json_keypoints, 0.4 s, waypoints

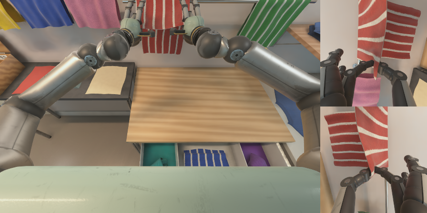R 712 -102 1204, 97 20 -14, 14 1 99, 0, tips 0 -7 143, 23 78 145, 0 5 144, -23 78 145. L 707 89 1198, 97 -21 -14, -15 0 -99, 0, tips 0 9 143, 23 -78 145, 0 -5 144, -23 -78 145. Base. Head 0 57. Camera 127 1 1450, 53 0 -84, 0 -100 0
{"right": {"points": [595.3, -126.2, 1221.2, 710.2, -102.1, 1194.6, 713.0, -101.9, 1214.4], "thumb": [0.0, -7.3, 142.5], "index": [23.0, 78.0, 144.7], "middle": [0.0, 4.8, 144.3], "ring": [-23.0, 77.7, 145.2]}, "left": {"points": [591.4, 114.3, 1215.0, 705.9, 88.7, 1188.0, 708.9, 88.8, 1207.8], "thumb": [0.0, 8.8, 143.4], "index": [23.0, -77.6, 144.9], "middle": [0.0, -4.7, 143.5], "ring": [-23.0, -77.8, 145.4]}, "base": [0.0, 0.0, 0.000], "head": [0.001, 1.002]}

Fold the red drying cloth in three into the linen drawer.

{"right": {"points": [594.1, -125.7, 1221.1, 709.1, -101.6, 1194.6, 711.9, -101.4, 1214.4], "thumb": [0.0, 16.7, 127.7], "index": [23.0, 77.9, 144.7], "middle": [0.0, -31.2, 117.2], "ring": [-23.0, 77.5, 145.3]}, "left": {"points": [590.2, 114.5, 1215.7, 704.7, 88.9, 1188.7, 707.7, 89.0, 1208.5], "thumb": [0.0, -16.8, 127.7], "index": [23.0, -78.2, 145.0], "middle": [0.0, 30.3, 117.5], "ring": [-23.0, -77.8, 145.5]}, "base": [-38.5, -22.5, 0.000], "head": [0.001, 1.000]}
